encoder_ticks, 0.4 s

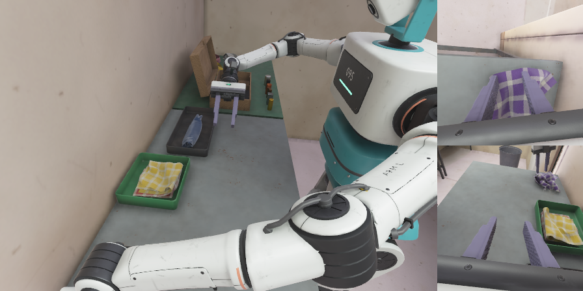R joints 76 63 -91 96 144 -55 -85, 457 -139 176, 0 87 -50, 100 1 0, 51. L joints 83 43 -111 43 -78 53 104, 639 483 28, 27 6 -96, 93 24 28, 45. Torso joints 389. Base. Camera 408 623 624, 7 -81 -58, -99 -12 4
2913,2763,1013,3136,3689,1423,1084,51,2995,2535,786,2537,1160,2656,3235,45,389,0,0,2048

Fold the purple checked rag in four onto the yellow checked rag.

2913,2762,1013,3135,3689,1423,1084,51,2984,2526,789,2521,1164,2650,3228,45,389,0,0,2048
